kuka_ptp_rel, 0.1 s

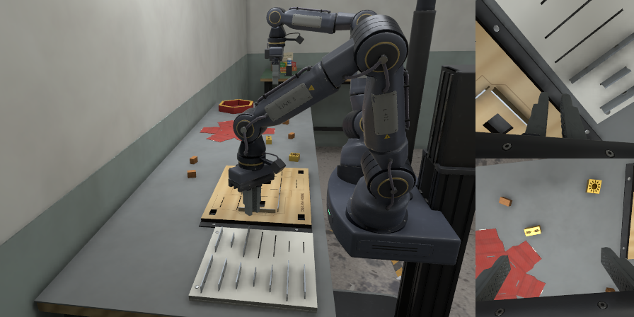R joints -14 1 -19 79 -20 97 -8, 373 -361 276, 0 0 -100, 0 100 0, 110. L joints 4 13 2 113 -25 56 -31, 391 265 50, 0 0 -100, 68 73 0, 14. Torso joints 457. Base. Camera 282 1065 512, 16 -91 -37, -99 -17 -3

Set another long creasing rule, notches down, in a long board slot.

L: PTP_REL {A1 1.39, A2 0.04, A3 0.17, A4 -0.64, A5 0.34, A6 0.28, A7 -5.78}
